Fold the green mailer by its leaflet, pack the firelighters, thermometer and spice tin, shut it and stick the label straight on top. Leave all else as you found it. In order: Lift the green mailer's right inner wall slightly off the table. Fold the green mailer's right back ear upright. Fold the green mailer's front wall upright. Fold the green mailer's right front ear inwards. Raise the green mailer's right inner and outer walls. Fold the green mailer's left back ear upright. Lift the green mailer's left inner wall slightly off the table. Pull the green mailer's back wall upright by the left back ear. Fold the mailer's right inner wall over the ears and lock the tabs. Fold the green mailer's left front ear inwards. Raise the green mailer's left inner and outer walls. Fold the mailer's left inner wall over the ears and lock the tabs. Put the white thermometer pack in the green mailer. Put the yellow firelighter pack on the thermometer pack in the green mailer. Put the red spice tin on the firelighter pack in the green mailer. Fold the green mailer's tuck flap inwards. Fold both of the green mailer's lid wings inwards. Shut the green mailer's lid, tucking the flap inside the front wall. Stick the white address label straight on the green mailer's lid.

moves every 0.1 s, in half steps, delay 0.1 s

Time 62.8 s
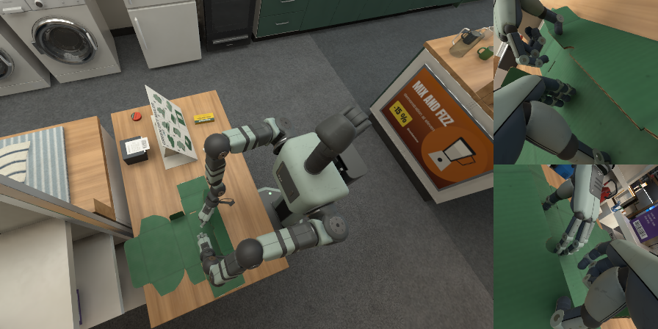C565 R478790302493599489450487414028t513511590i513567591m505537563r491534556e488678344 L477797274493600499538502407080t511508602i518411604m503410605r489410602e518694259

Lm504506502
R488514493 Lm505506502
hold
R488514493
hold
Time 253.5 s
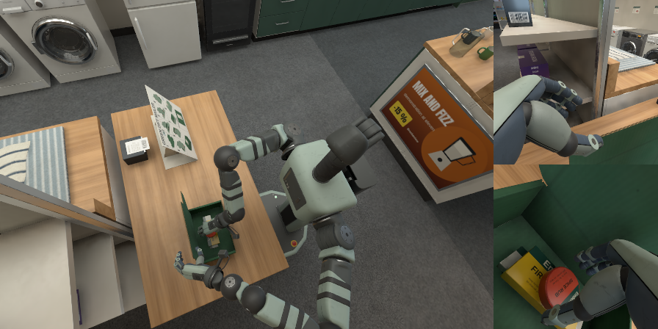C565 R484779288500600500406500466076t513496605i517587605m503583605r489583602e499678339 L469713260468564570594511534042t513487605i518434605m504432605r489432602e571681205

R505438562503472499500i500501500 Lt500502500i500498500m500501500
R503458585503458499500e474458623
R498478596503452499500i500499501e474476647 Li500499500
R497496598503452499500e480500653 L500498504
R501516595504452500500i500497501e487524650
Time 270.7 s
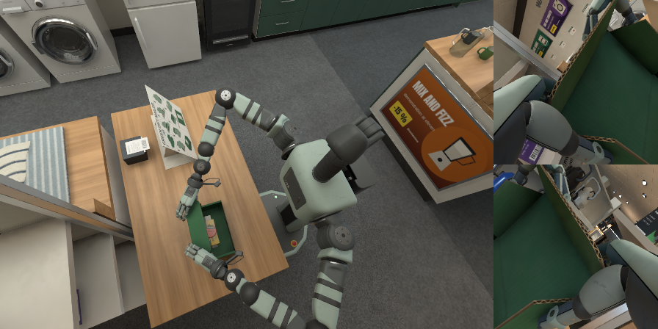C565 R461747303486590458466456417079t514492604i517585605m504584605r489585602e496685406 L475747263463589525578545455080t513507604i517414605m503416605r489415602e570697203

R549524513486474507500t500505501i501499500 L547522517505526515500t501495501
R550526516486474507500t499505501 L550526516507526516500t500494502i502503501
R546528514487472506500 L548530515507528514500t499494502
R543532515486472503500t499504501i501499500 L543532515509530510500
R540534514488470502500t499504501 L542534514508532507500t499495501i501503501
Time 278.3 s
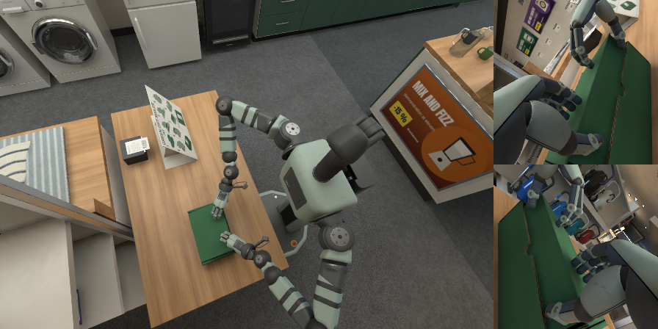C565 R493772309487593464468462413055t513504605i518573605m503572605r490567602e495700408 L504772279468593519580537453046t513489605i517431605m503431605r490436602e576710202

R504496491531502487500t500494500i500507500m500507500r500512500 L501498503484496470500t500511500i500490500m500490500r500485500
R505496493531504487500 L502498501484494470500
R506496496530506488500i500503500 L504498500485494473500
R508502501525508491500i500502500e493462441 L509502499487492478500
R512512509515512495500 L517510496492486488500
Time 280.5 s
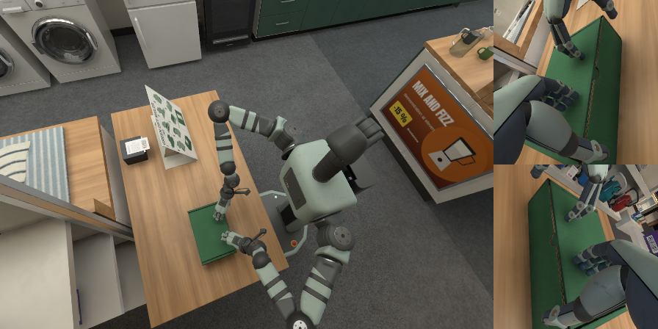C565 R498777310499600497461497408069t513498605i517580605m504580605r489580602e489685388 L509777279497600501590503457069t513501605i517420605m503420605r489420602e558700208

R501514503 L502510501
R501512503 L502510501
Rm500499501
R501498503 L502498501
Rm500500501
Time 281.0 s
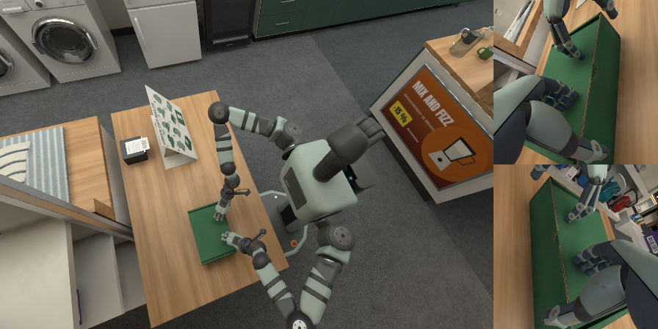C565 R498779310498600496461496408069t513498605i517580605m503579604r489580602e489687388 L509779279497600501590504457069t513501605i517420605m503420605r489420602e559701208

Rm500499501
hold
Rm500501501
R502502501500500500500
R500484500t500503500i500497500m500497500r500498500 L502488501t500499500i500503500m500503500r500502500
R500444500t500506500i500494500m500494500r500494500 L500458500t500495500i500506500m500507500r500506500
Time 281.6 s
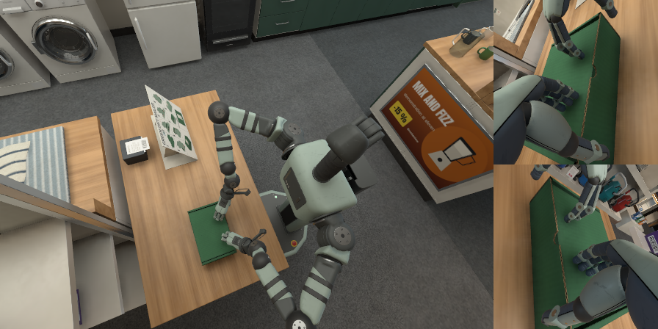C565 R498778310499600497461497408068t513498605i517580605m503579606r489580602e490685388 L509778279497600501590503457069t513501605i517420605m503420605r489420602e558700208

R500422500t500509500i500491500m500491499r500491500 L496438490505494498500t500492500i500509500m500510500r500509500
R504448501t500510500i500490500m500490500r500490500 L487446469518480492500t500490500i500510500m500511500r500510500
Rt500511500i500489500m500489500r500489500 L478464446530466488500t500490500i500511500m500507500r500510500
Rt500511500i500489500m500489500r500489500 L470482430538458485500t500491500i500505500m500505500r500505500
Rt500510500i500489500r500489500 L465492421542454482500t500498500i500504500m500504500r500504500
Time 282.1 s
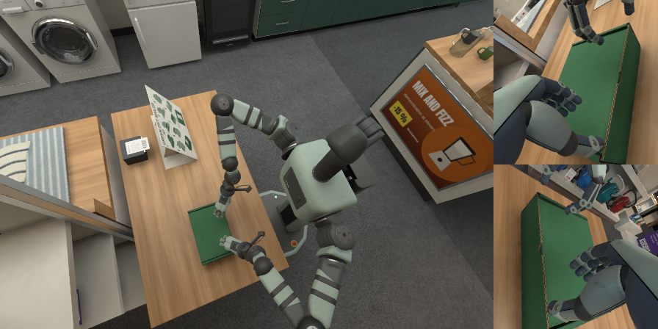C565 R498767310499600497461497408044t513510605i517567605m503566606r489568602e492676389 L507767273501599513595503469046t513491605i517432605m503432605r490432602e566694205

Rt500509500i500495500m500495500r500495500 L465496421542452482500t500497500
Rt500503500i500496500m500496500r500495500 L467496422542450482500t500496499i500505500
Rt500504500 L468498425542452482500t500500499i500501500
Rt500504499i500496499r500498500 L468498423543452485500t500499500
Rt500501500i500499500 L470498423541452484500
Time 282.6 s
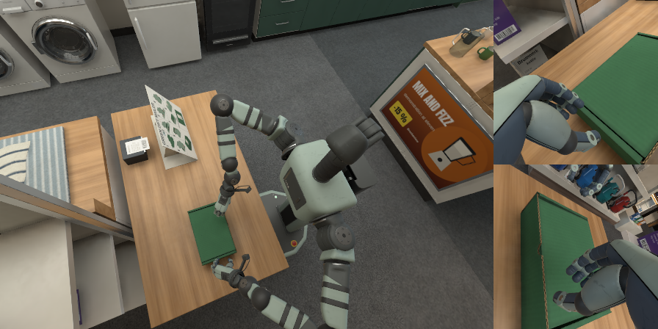C565 R498767310499600497461497408022t513521605i517557605m503556605r489557602e492676389 L497766252501584555598489515036t513485604i517438605m504436605r490435602e581698200

Rt500501500 L470498423542452482500
L470498425542452482500e504518500
L471498426543450485500
L475500428543450483500
L483498435541452484500
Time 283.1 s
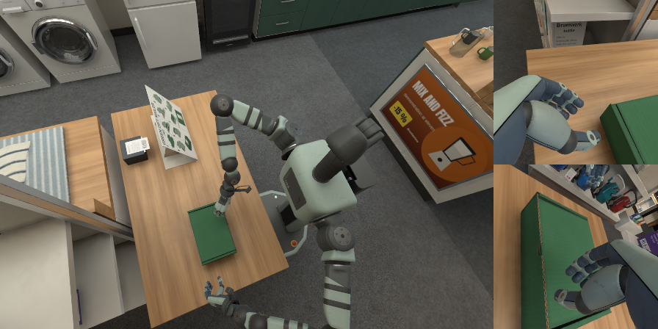C565 R498767310499600497461497408020t513523605i517556605m503556605r489556602e492676389 L488765232481558579580462547035t513485605i517437605m504436605r490435602e583702200

L493498452543452485500
L504500467545452486500t500501500
L509500473545454486500
L512502475545454484500
L512500475545452484500
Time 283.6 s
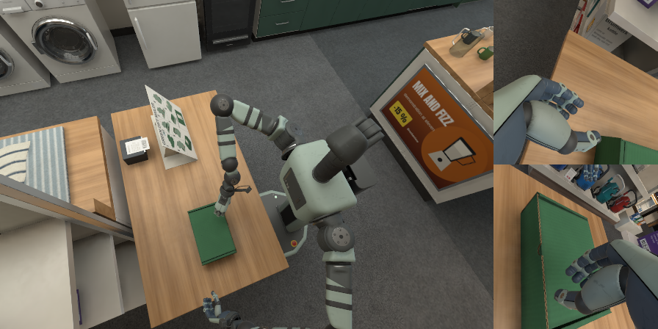C565 R498767310499600497461497408020t513523605i517556605m503556605r489556602e492676389 L486764221455531583553435554036t513485605i517437605m504436605r490435602e587704199

L512500477543452485500
L512500477545452486500
L512500477545454486500
L512498477545454486500
L512498477545454486500
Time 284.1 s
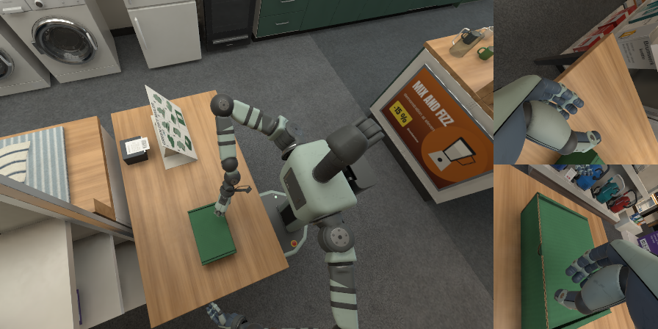C565 R498767310499600497461497408020t513523605i517556605m503556605r489556602e492676389 L488764212422507562519408534036t513485605i517437605m504436605r490435602e595706199

L512498477545454484500
L510498480541456484500
L508498486532464489500
L506496491522476494500
hold
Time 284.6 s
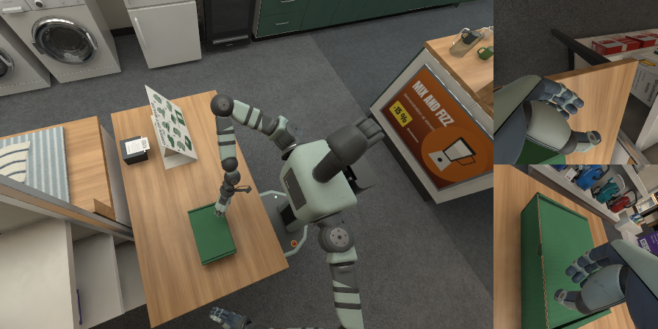C565 R498767310499600497461497408020t513523605i517556605m503556605r489556602e492676389 L490764206405500532501400505036t513485605i517437605m504436605r490435602e599705199

L500498500503498499500
hold
L501498503
hold
hold
hold
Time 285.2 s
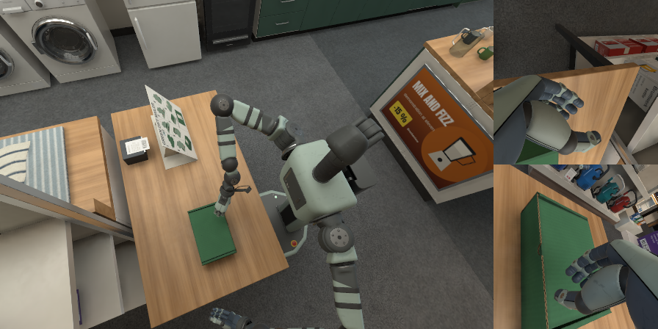C565 R498767310499600497461497408020t513523605i517556605m503556605r489556602e492676389 L490763205404500528500400500036t513485605i517437605m504436605r490435602e599705199

L502496505
hold
L501498503
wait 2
B501497495
B504491486
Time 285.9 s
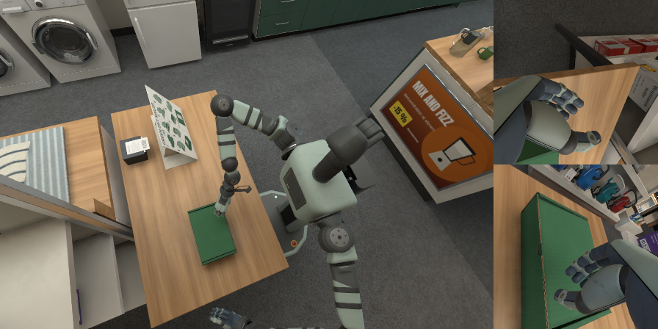C565 R498767310499600497461497408020t513523605i517556605m503556605r489556602e492676389 L490763205404500528500400500036t513485605i517437605m504436605r490435602e598705199

B508484473
B512477461
B515470450
B517463442
R503498503500500500500 B519458433
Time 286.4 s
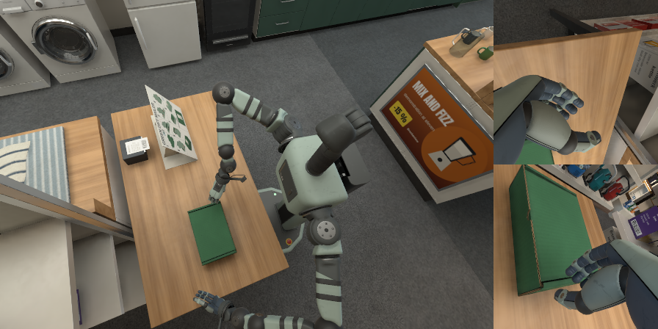C565 R489767328499600498451497413020t513523605i517556605m503556605r489556602e492677408 L470763225408500538500400500036t513485605i517437605m504436605r490435602e577705207

B520455427
B520453423
B521452421
B522450419
B521451421
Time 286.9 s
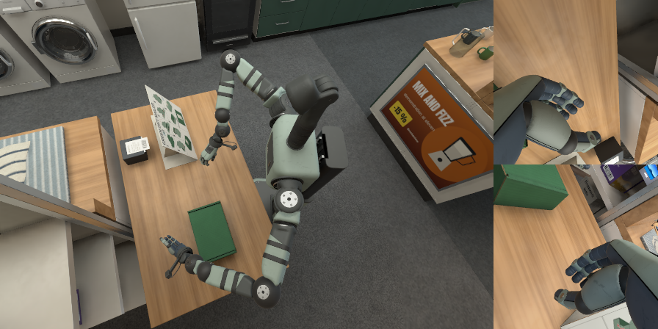C565 R476767382498600498427497431020t513523605i517556605m503556605r489556602e504676461 L427763289423500564500400500036t513485605i517437605m504436605r490435602e520705244

B520454426
R504498500 B519457430
B517462438
B514468448
B512474457
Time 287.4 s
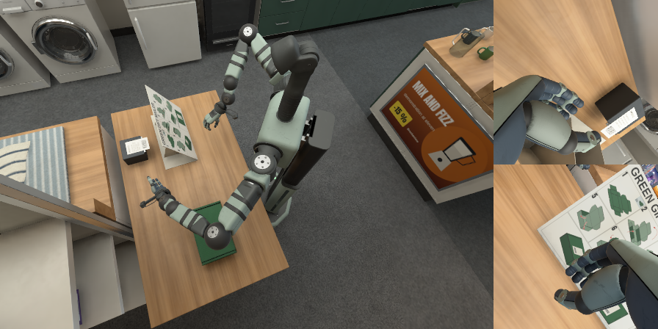C565 R477767427498600498413497450020t513523605i517556605m503556605r489556602e520676492 L408763348440501580500400501036t513485605i517437605m504436605r490435602e492705276

B509482468
B506489480
hold
hold
hold
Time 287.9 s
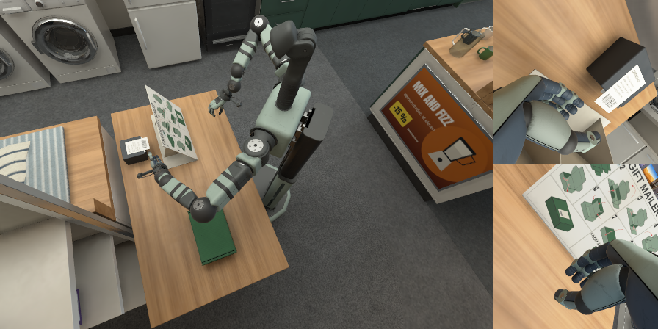C565 R481767445498600499409497459020t513523605i517556605m503556605r489556602e531676506 L404763374448501586500400501036t513485605i517437605m504436605r490435602e480705294

hold
hold
hold
hold
hold
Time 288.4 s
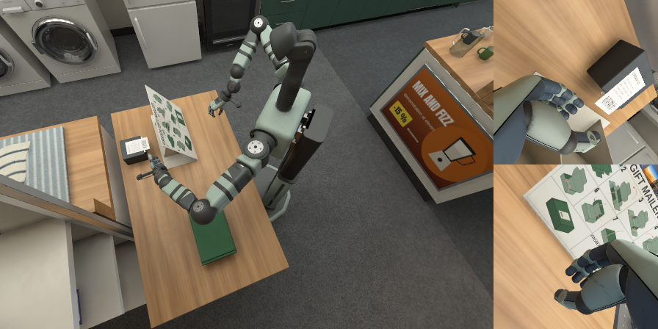C565 R481767444498600499409497459020t513523605i517556605m503556605r489556602e530676506 L404763373448500586500400500036t513485605i517437605m504436605r490435602e480705294

hold
L497512512
L491526527
L489536539
L486542542
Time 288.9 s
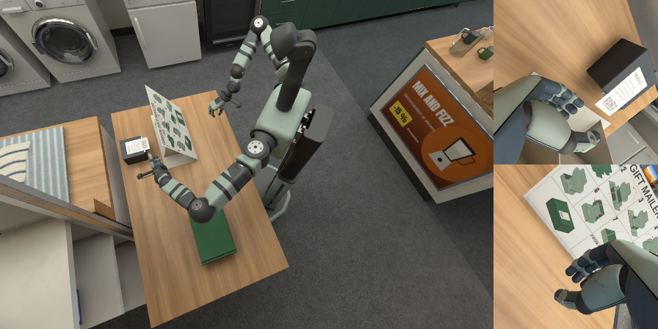C565 R481767444498600499409497459020t513523605i517556605m503556605r489556602e530676506 L403766375448500586500400500036t513485605i517437605m504436605r490435602e477707296

L486546542
L486544542
L483540543
L480534546
L474526548
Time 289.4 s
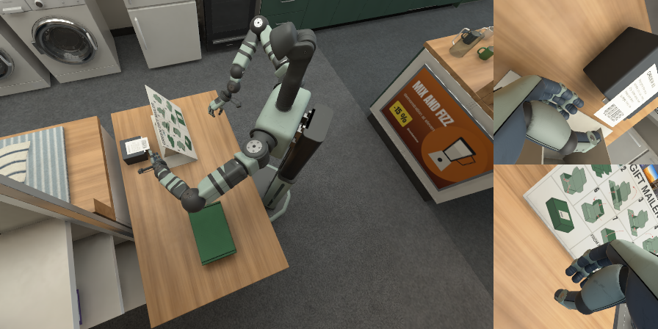C565 R481767444498600499409497459020t513523605i517556605m503556605r489556602e530676506 L398778386448500586500400500036t513485605i517437605m504436605r490435602e469713307

L469518550
L475508542
L483502532
L493498517
hold
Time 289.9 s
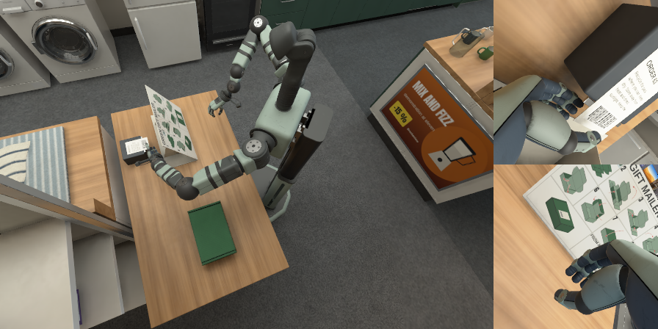C565 R481767444498600499409497459020t513523605i517556605m503556605r489556602e530676506 L391783397448500586500400500036t513485605i517437605m504436605r490435602e462717319

hold
L503498499
hold
L501500498
hold
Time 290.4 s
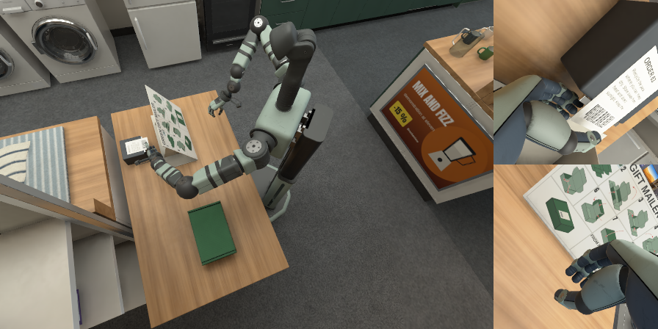C565 R481767444498600499409497459020t513523605i517556605m503556605r489556602e530676506 L391783398448500586500400500036t513485605i517437605m504436605r490435602e462717320

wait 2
L502498501t500496500i500504500m500503500r500504500
L501498503t500494500i500505500m500505500r500505500
Li500506500r500506500
L501498503t500495500i500506500m500505500r500506500
Lt500495500i500506500m500505500r500506500
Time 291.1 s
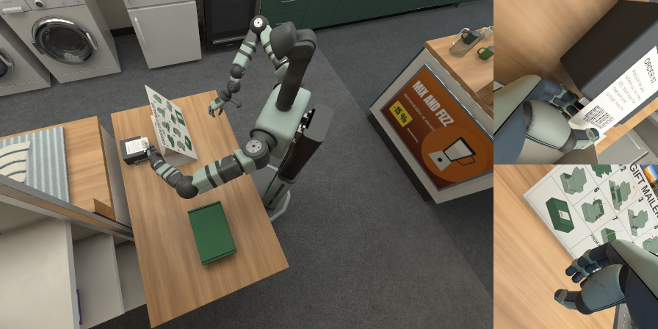C565 R481767444498600499409497459020t513523605i517556605m503556605r489556602e530676506 L390783398448500586500400500027t513481605i517442606m504440605r490440602e462717320

Lt500495500i500506500m500505500r500506500
Lt500495500i500506500m500505500r500506500
Lt500495500i500506500m500505500r500506500
Lt500495500i500506500m500505500r500506500
Lt500495500i500506500m500505500r500506500
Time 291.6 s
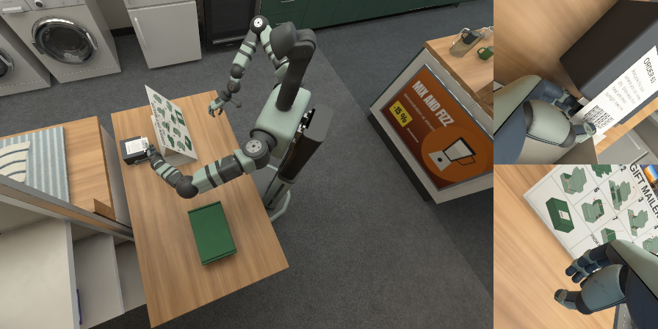C565 R481767444498600499409497459020t513523605i517556605m503556605r489556602e530676506 L390783398448500586500400500012t513474605i517451606m504448605r490450603e462717320

Lt500495500i500506500m500505500r500506500
Lt500499499m500505500
Lm500505500r500503499
Lt500496499i500503499m500500499r500503499
Lt500490498i500504499m500500499r500505500
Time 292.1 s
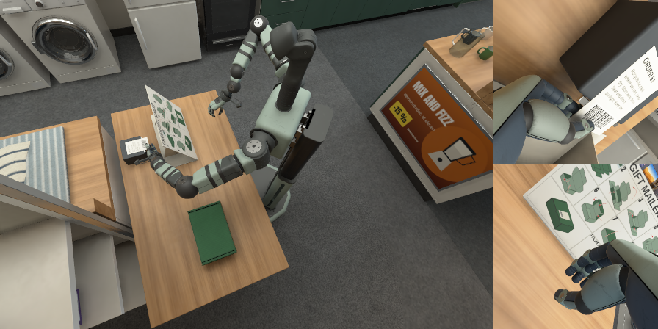C565 R481767444498600499409497459020t513523605i517556605m503556605r489556602e530676506 L390783398448500586500400500000t513471604i517459605m504456605r489458602e462717320

Lt501484495i500506497m500501498
Lt501483494i499508497m500502499
L503496499t501485494
L503490499t501486495i499509496
L504476500i499510495
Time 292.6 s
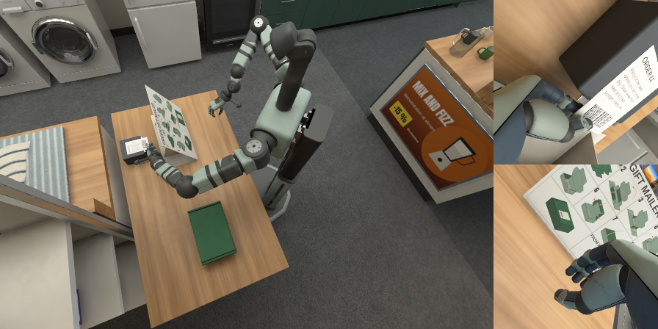C565 R481767444498600499409497459020t513523605i517556605m503556605r489556602e530676506 L390782398448500586500400500000t513467604i517458605m504457604r489462602e462717320

L504460495i499511495m500502499
L506450490
L506442485i499510496
L505440483
L504440480
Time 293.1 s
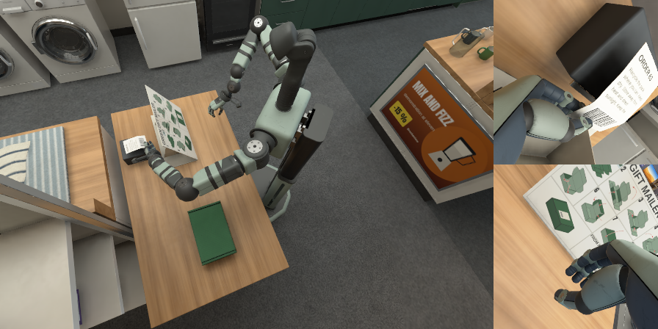C565 R481767444498600499409497459020t513523605i517556605m503556605r489556602e530676506 L391773396448500585500400500000t513466604i520460605m503455604r489462602e463712315

L503442477t501492497i498506497
L503444475
L506454479t502492497
L506466485
L503482493
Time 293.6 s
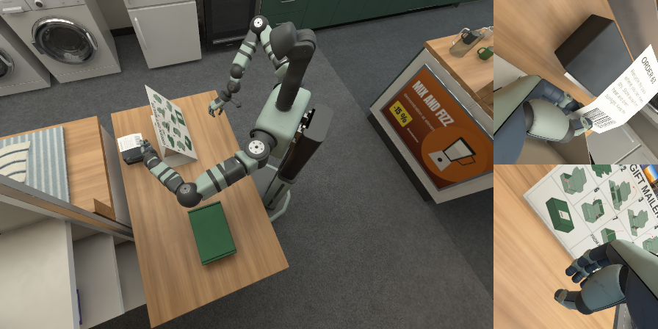C565 R481767444498600499409497459020t513523605i517556605m503556605r489556602e530676506 L391759390448500585500400500000t513467604i518460605m503455604r489462602e467705308

hold
hold
hold
hold
B498503506
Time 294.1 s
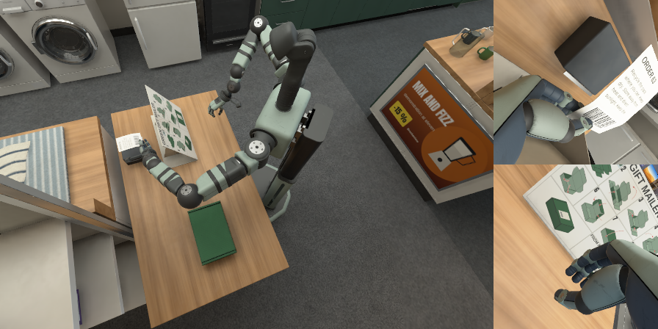C565 R481767444498600499409497459020t513523605i517556605m503556605r489556602e530676506 L391757389448500586500400500000t513467604i518460605m503455604r489462602e467704307

B494508516
B490513529
B486518541
B482523552
B479528560
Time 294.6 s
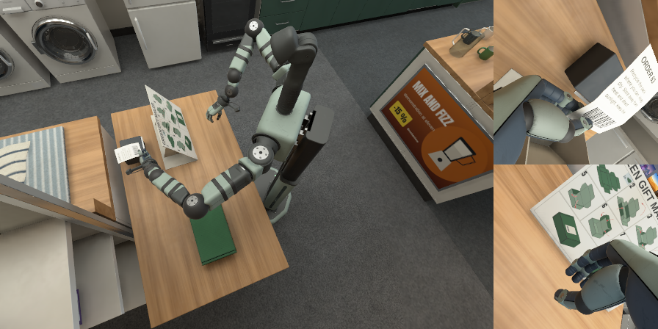C565 R479767433498600498412497452020t513523605i517556605m503556605r489556602e523676497 L394756370442501581500400501000t513467604i518460605m503455604r489462602e476704294

B476531568
Lm501504498 B474533573
B472534577
B471535580
B471534579
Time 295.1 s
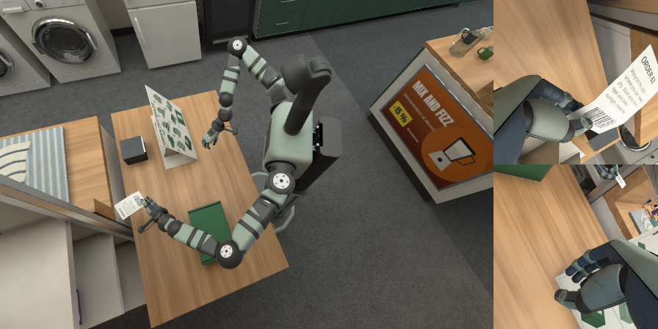C565 R478767384498600498429497430020t513523605i517556605m503556605r489556602e502676455 L414757301421500562500400500000t513467604i518460605m504456604r489462602e519704247

B472534577
B474533574
L500496506500500500500 B475531570
L501498503t503491497i499507497 B478527561
Lt503490497 B482523552
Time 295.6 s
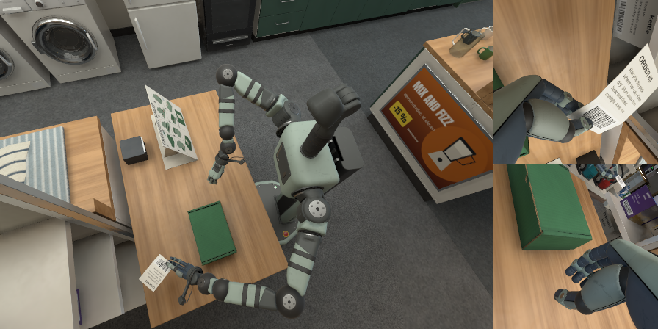C565 R490767344499600498449498414020t513523605i517556605m503556605r489556602e495676423 L448757247409500541500400500000t513467604i518460605m504456604r489462602e557704224

Lm500504497 B486519542
Li498508497 B489514531
B493509520
Lt502489496i498509496
Lm500503499
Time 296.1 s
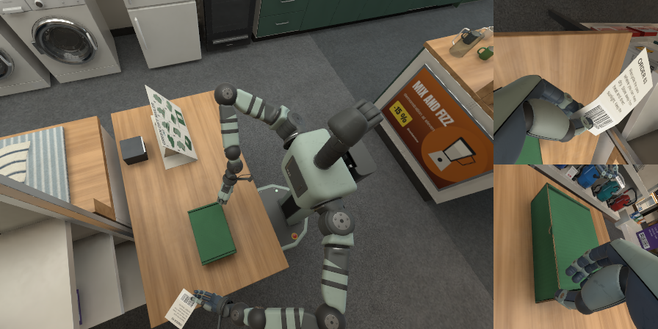C565 R501767322499600498461498408020t513523605i517556605m503556605r489556602e495676402 L473757221404500527500400500000t514467604i518459605m504457603r489462602e584704213

hold
hold
Lt503488495
hold
Lm500504498
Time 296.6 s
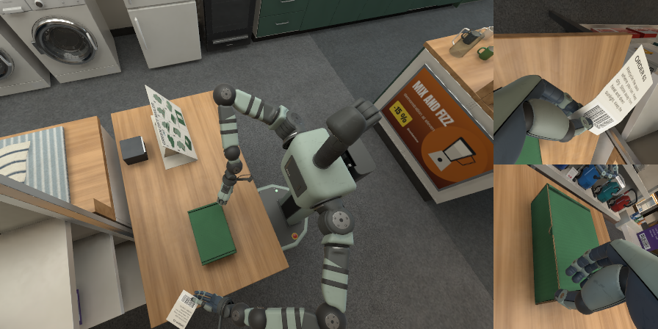C565 R500767323499600498461497408020t513523605i517556605m503556605r489556602e494676401 L472757221404500527500400500000t513467604i517459605m504457603r489462602e584704213

hold
hold
R473496491501484503500 L507498531505508493500
R442492477503468503500 L515498560510518487500
R420488468503456503500 L519498583514526482500
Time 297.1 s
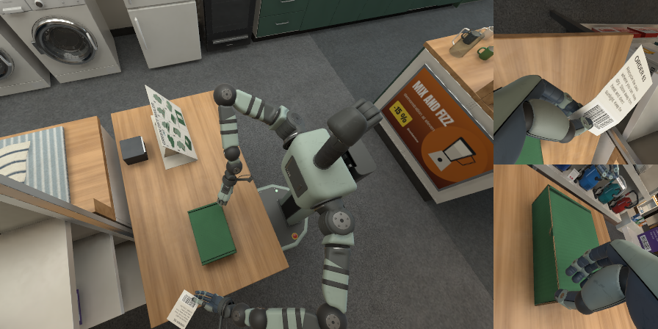C565 R497767321498600498468498405020t513523605i517556605m503556605r489556602e494676401 L474757225405502531497400497000t513467604i517459605m504457603r489462602e584703213

R408488461503448503500 L518498595517530479500
R400486458502444505500 L519500603518532477500
R406488460502446505500 L520500601516530476500
R425488468502456505500 L523500600519530475500
R447490477503470503500 L523498600518532477500
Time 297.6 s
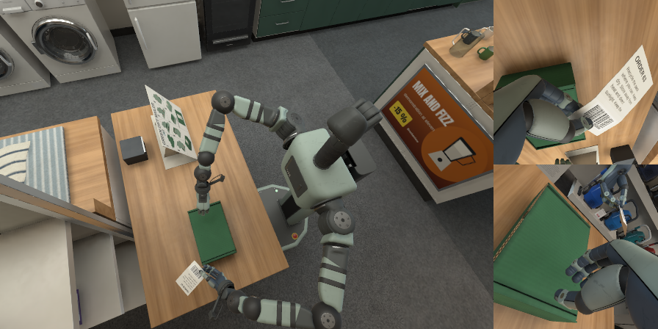C565 R474764311495600499510500401020t513523605i517556605m503556605r489556602e493677391 L478757247416513553477403487000t513467604i517459605m504457603r489462602e578701215

R472492489501484503500 L522500601518532477500
L520500601518532477500
L519500603518532477500
L519500598515530478500
L517502582514524482500
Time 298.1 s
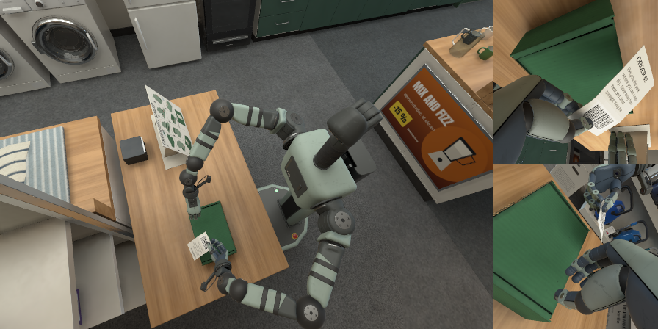C565 R467763307493600500525501403020t513523605i517556605m503556605r489556602e492678385 L484758277441517579451415482000t513467604i517459605m504457603r489462602e561699221

L513500559510518487500
L507500531506510491500
L504498510
hold
hold
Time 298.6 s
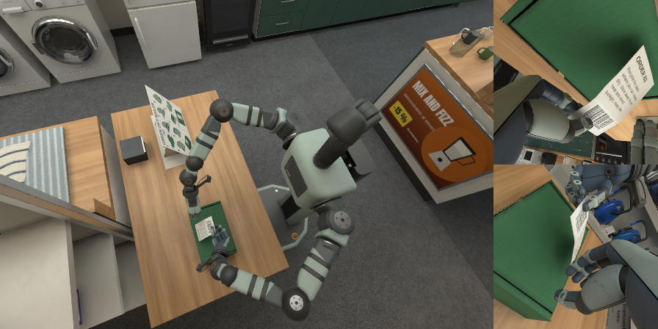C565 R467763307493600499524501403020t513523605i517556605m503556605r489556602e492678385 L486758288452517586441421483000t513467604i517459605m504457603r489462602e556700224

L502510501
L499520502501500503500e495520507
L503526503
L506524502
L511522504
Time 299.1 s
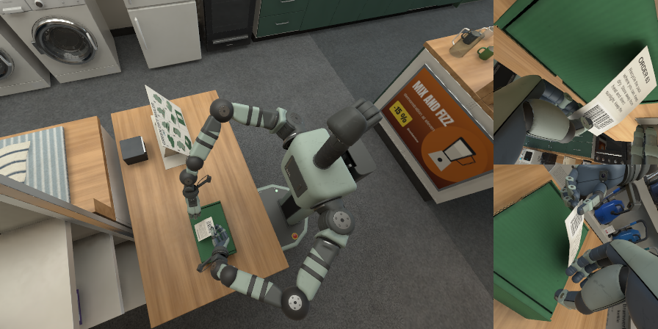C565 R467763307493600499524501403020t513523605i517556605m503556605r489556602e492678385 L486762287452516586442421482000t513467604i517459605m504457603r489462602e556703225

L515522506
L515522506
L513520505
L515520506
L515520506
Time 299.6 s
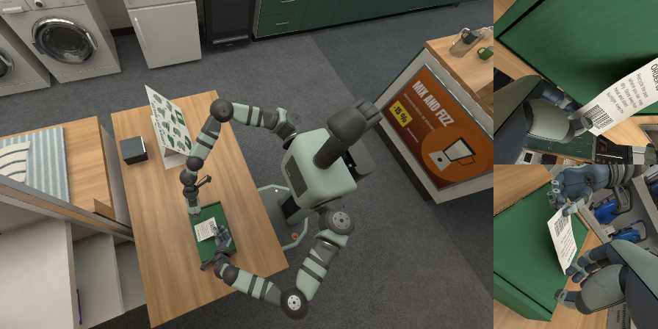C565 R467763307493600499524501403020t513523605i517556605m503556605r489556602e492678385 L489769289452516586442420482000t513467604i517459605m504457603r489462602e557706224

L509512504
hold
hold
hold
R507504488 L503498508
